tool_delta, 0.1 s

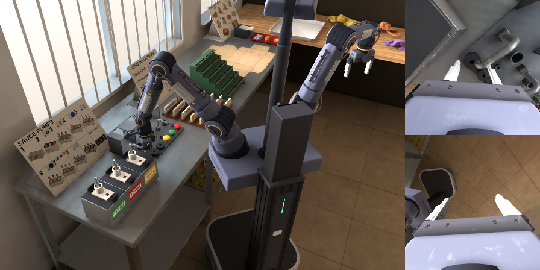R 773 855 1595, 0 100 0, 95 0 30, 110. L -273 1177 1346, 0 100 0, -30 0 95, 57. Base. Camera 1232, 0 62 79, 100 0 0

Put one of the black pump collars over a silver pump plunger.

R500500500 L499499518500500500500 B500500500
